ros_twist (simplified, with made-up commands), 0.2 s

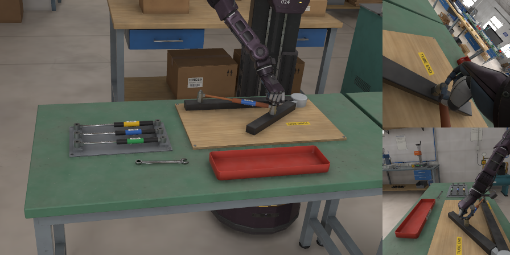R 531 -140 68, 0 -1 -100, 83 56 -1, 3, tips 15 27 89, 15 49 91, 5 37 53, -8 34 48, -18 34 43. Base. Camera 2115 -644 843, -87 11 -48, 9 99 6

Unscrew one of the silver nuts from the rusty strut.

twist: {linear: {x: -0.008, y: 0.000, z: -0.003}, angular: {x: -0.01, y: 0.02, z: -1.65}}
gripper: {position: 0.009}
thumb: {thumb_x: 0.001, thumb_y: -0.022, thumb_z: 0.006}
index: {index_x: 0.001, index_y: 0.024, index_z: 0.000}
middle: {middle_x: 0.000, middle_y: 0.000, middle_z: 0.000}
ring: {ring_x: 0.000, ring_y: 0.000, ring_z: 0.000}
little: {little_x: 0.000, little_y: 0.000, little_z: 0.000}
cmd_vel: {linear: {x: 0.000, y: 0.000}, angular: {z: 0.00}}
